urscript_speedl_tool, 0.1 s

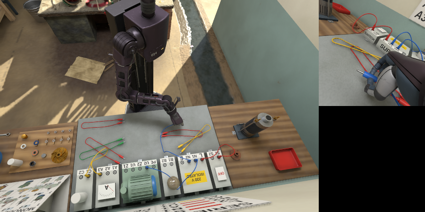R 174 979 379, 28 96 4, 45 -10 -89, 2, tips 14 27 90, 16 45 92, 6 38 53, -8 34 48, -18 35 43. Base. Camera 1026, 3 89 46, 100 -3 0

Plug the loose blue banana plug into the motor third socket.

speedl(in_tool([-0.161, 0.060, -0.121, -0.34, -0.52, -0.82]), a=5)
rq_move(255)
set_thumb([0.000, 0.000, 0.000])
set_index([0.000, 0.000, 0.000])
set_middle([0.000, 0.000, 0.000])
set_ring([0.000, 0.000, 0.000])
set_little([0.000, 0.000, 0.000])
set_base([0.000, 0.000, 0.00])
